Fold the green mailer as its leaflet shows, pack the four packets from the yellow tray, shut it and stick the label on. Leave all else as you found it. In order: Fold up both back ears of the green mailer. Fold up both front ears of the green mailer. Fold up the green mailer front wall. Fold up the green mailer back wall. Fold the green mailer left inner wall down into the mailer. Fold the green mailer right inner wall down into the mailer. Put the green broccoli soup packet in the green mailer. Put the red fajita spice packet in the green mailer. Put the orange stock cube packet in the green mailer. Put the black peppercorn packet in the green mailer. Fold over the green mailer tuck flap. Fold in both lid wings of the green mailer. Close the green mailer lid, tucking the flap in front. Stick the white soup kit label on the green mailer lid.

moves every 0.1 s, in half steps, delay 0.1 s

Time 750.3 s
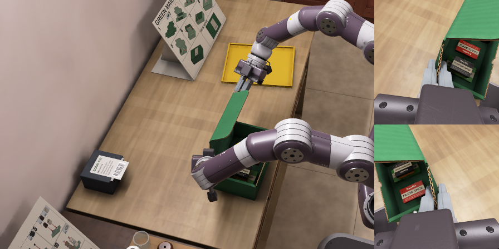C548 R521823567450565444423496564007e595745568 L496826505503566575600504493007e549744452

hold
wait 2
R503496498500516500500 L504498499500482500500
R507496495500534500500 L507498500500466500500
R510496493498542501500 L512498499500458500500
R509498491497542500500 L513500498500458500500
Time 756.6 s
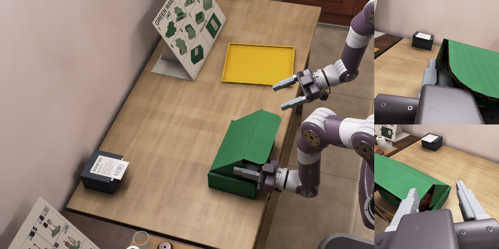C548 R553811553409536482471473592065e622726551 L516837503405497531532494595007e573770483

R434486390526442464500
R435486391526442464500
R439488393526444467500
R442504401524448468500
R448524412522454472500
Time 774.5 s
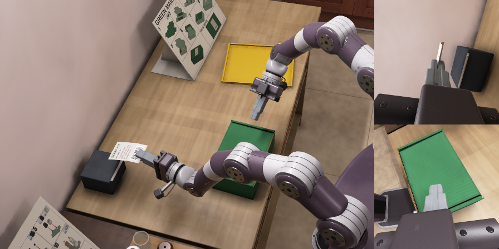C548 R535829549455567441420500560000e592743546 L442831518417501556501600500000e523773461

L624488518501504502500
L626490517
L627494516498502501500
L628498518500502500500
L628500518500502500500
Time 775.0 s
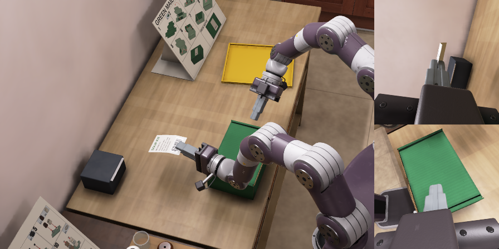C548 R535829549455567441420500560000e592743546 L474829522418501558501600500000e539764468

L627500516500502500500
L627502516500502500500
L626502517500502500500
L626502517500502500500
L625514515499502498500
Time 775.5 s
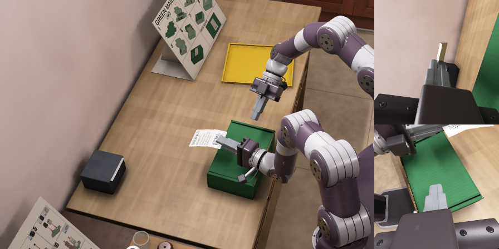C548 R535829549455567441420500560000e592743546 L507829527419502559501600499000e560761476

L616530516500504496500
L590544512499502494500
L562548508498502492500
L532534503
hold
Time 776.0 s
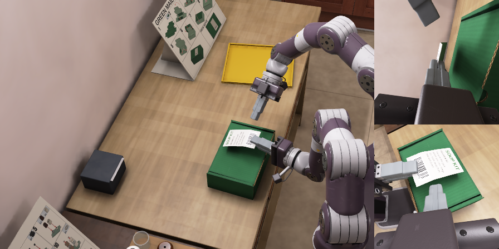C548 R535829549455567441420500560000e592743546 L533837531420506560505600498000e580766480

hold
L501498497
hold
L495500499
L488502500499500498500
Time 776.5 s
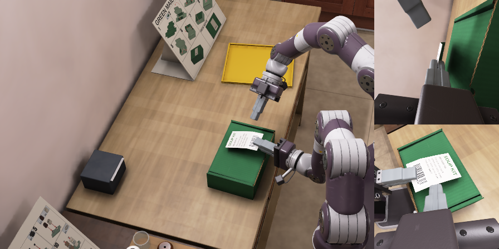C548 R535829549455567441420500560000e592743546 L535839531421507561506600498000e581767481

L490506499497500495500
L496510498496500489500
L504514495493500481500
L506516494490500476500
L506518494487500470500
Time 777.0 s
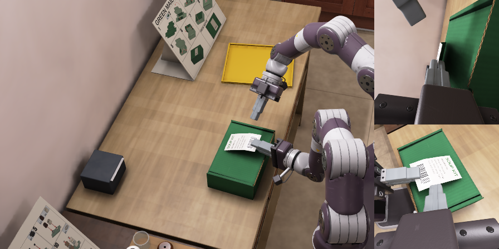C548 R535829549455567441420500560000e592743546 L533841531421515560514599494000e579765480

L504516495486500464500
L504512495485500462500
L502508496484500461500
L499506498484500461500
L497504499486500464500
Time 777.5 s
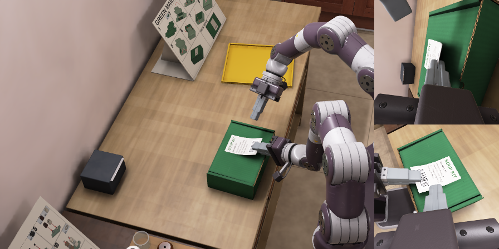C548 R535829549455567441420500560000e592743546 L534846530431545556543588482000e576753477

L499502498492500479500
hold
L501498497499500498500
hold
hold
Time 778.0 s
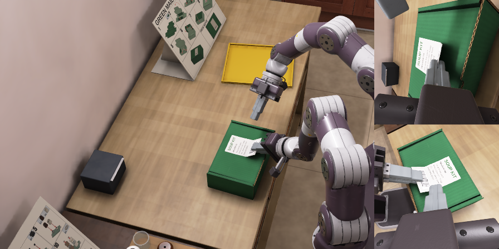C548 R535829549455567441420500560000e592743546 L534846531440560553557579477000e572747474

hold
hold
hold
L498498497
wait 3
R482514473
R464534449
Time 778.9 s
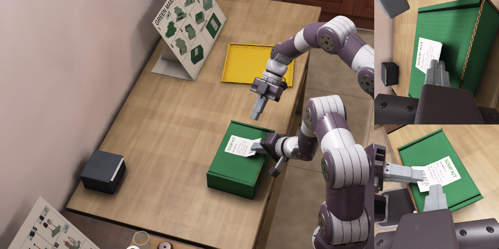C548 R535829549455567441420500561000e592743546 L534846530440560553557578476000e572746474

R449554428
R445562425
R462562443
R481552472
R496532489
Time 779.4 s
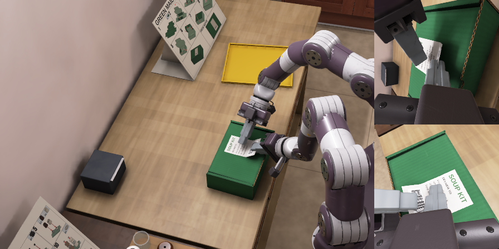C548 R523844534455567440420500560000e582751541 L533846530440560553558578476000e572746474

R500512496
hold
hold
R502508496 L502494499501500502514
R502504496
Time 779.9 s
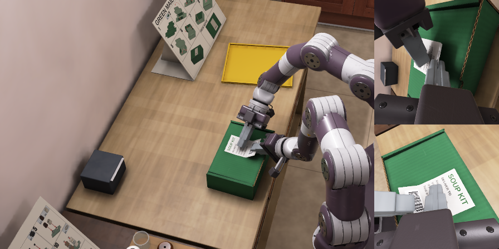C548 R522845534454566440420500560000e580754541 L533847530440560552558578476000e572747474

hold
L504496495
L508492491
L513484486
L518474476
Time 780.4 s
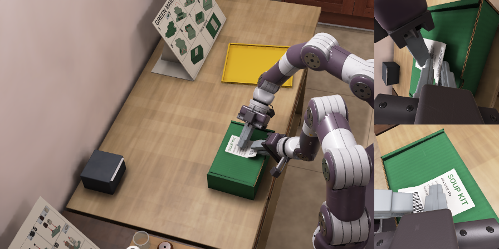C548 R523845534455566440420500560000e580753541 L535845529439560553557579477014e573746474

L518468464
L509468448
L497472435
L489480433
L485488442
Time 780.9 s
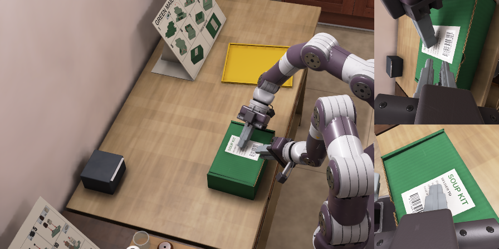C548 R523845534455566440420500560000e580753541 L537837518440560553557579477014e575738466

L489494465
hold
hold
hold
L501498497
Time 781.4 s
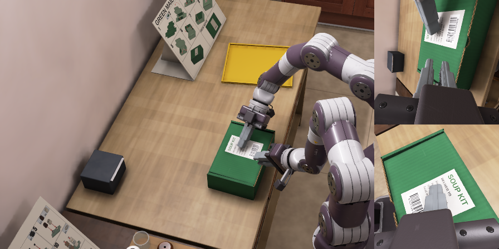C548 R523845534455566440420500560000e580753541 L535836512439560553557579477014e573735461

R499504498
R486504504
R473504509
R466504513
R464504514
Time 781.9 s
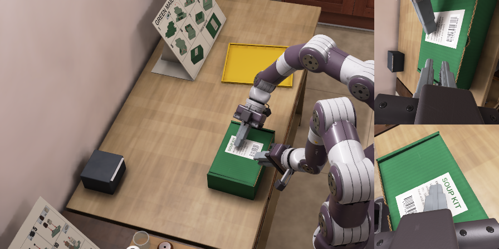C548 R519845535455566440420500560000e579755541 L535836512439560553557579477014e573735461

R471504510
R484504505
R507504496
R527504487
R544504479
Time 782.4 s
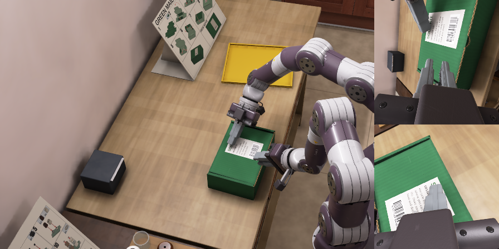C548 R515845537455566440420500560000e577758541 L535836512439560553557579477014e573735461

R551504477
R556504477
R554504478
R550504478
R543504482
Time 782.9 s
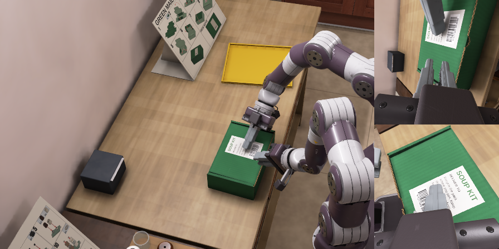C548 R528845531454566441421500561000e582751541 L535836512439560553557579477014e573735461

R531504486
R520502491
R510492494
R505484497
R502484499
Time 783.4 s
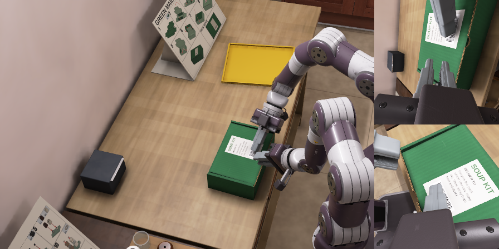C548 R533845529455567441420500561000e585748540 L535836512439560553557579477014e573735461

hold
R501496497
hold
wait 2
R502506499
R503514498
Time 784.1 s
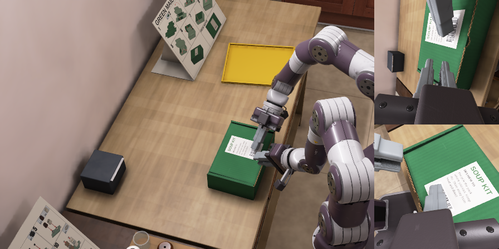C548 R534843529455567441420500560000e585747540 L535836512439560553557579477014e573735461

R501516497
R499512498
R496508500
R491508501
R478508506
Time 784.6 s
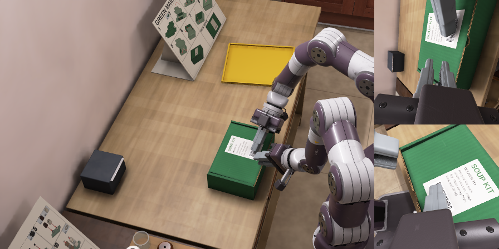C548 R533846529455566440420500560000e584749541 L535836511439560553557579477014e573735461

R467506510
R457506513
R452508516
R450508517
R451508515
